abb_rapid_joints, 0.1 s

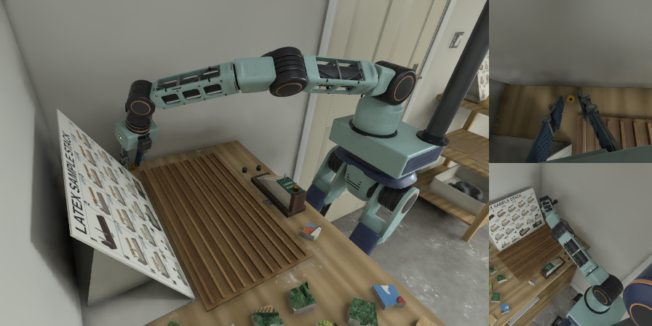R joints 5 79 -45 39 25 55 51, 720 -337 27, 12 -43 -89, -96 -27 0, 34. Torso joints 397. Base. Camera 832 460 533, -47 -69 -55, -85 52 7
MoveAbsJ [4.6,79.1,-45.1,39.2,24.9,54.5,51.4], vmax, fine, tool0;
g_MoveTo 34.1;
Set_torso [397.4];
Set_base [0.0,0.0,0.0];

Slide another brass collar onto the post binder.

MoveAbsJ [4.4,78.9,-45.0,39.9,25.0,53.9,51.3], vmax, fine, tool0;
Set_base [-0.1,0.2,0.0];
